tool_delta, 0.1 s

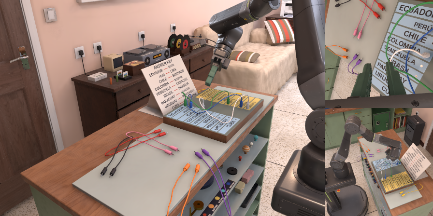R 167 371 1015, -45 76 -48, 10 57 81, 22. Base. Camera 562, -2 43 90, 100 4 0

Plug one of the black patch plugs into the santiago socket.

R527460544504494525500
